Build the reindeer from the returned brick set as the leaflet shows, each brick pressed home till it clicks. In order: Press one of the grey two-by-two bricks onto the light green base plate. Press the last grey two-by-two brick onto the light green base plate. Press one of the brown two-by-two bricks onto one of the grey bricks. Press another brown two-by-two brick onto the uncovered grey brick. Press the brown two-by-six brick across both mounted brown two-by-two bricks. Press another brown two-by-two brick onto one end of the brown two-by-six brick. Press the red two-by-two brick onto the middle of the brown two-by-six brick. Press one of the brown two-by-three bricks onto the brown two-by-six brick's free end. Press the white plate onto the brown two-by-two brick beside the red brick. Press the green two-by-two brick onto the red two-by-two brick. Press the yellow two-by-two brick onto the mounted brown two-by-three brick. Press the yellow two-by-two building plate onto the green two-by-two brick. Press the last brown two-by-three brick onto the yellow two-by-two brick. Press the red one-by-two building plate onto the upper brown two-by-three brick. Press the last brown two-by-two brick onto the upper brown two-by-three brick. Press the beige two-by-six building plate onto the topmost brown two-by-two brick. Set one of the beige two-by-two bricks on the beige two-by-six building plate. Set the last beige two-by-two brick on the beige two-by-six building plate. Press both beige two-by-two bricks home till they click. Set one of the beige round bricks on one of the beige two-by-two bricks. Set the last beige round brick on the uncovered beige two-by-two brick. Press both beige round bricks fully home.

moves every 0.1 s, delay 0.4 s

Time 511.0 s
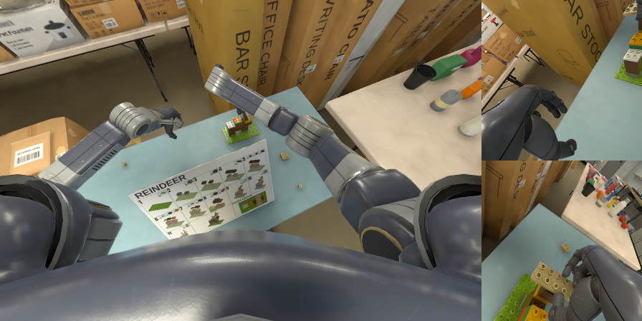C566 R509644371499600505593499536016t517525607i517567608m506545563r490542556l478542551e544594309 L438639345501600500493500400044t515483624i523424626m506424625r490459566l478461560e385591258 E500566

Rt500502499i501497499
Rt500500501i500499500
Rt500498500i500502500
Rt499496501i499503500
Rt499495501i499505500
R501500499t499493500i499508500m500499503r500499502l500499501
Rt498488507i498515510m500500506r501497503l501498505
Rt499487514i499514516m500498507r500499506l500498503
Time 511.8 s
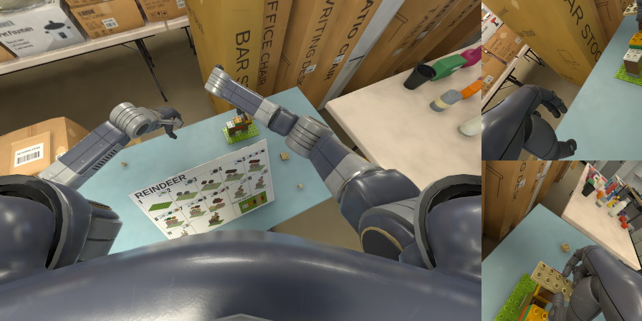C566 R509645371499600505593499536017t517525607i517568608m506545563r490542556l478542551e544595309 L438639345501600500493500400044t515483624i523424626m506424625r490459566l478461560e385591258 E500566

Rt500488515m500500506r500499504l501498505
Rt500493509m500500505r500499503l500499504
Ri500502502r500500502l501499504
Rm500500502r500500502
Rm500500501r500500502
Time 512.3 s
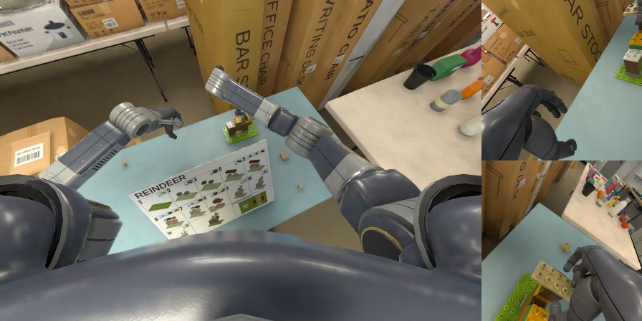C566 R509645371499600505593499536038t515511615i515584618m506544568r490540560l478540554e544595308 L438639345501600500493500400044t515483624i523424626m506424625r490459566l478461560e385591258 E500566

Ri500501500m500500501r500500502l500500501
hold
Rr500501501
R501493499r500501501
R501483498
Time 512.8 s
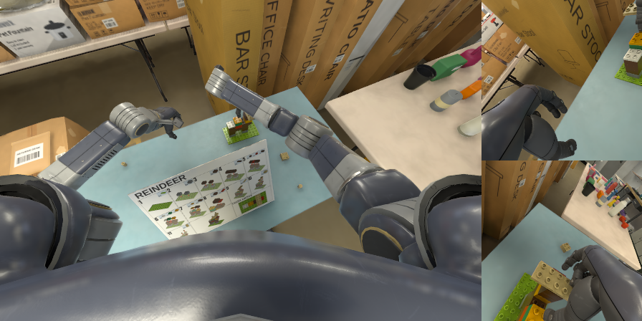C566 R509645371499600505593499536047t515504624i515589625m506543574r490539564l479539559e544595308 L438639345501600500493500400044t515483624i523424626m506424625r490459566l478461560e385591258 E500566

R508479502499500500500e507491506
R520483508498500500500e512490507
R525491510497500500500e512493505
R523500509497500499500e509497503
R516504506
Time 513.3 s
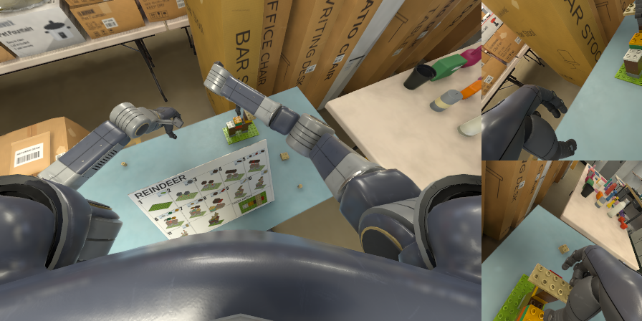C566 R509640371499600505593499536048t515504624i515590624m506544574r490540566l479539560e545594309 L438639345501600500493500400044t515483624i523424626m506424625r490459566l478461560e385591258 E500566

R507504502
R502503499500500500500
hold
R501503498
R501508497t499499500
